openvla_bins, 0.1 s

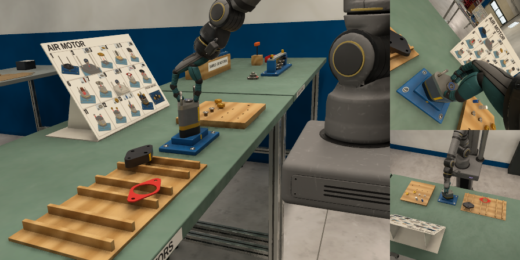R -18 -81 919, 6 95 29, -91 -7 41, 30, tips 13 18 104, 18 60 105, 4 61 105. Base. Camera 306, -5 -96 -29

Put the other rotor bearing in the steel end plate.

128 128 128 128 128 128 112 128 128 128 128 129 128 128 127 128 128 128 128
